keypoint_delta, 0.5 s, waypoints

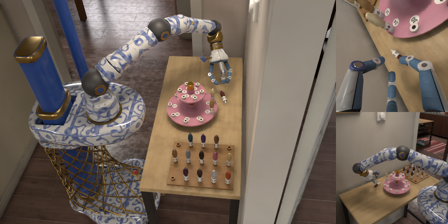R 157 1165 1276, 11 73 -67, -8 68 73, 38, tips 0 -27 147, 24 13 147, -24 14 147. Base. Camera 2070, -6 73 68, 100 9 0

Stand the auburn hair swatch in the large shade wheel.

R497540507504492494498500497i500500500m500501500 B500500500
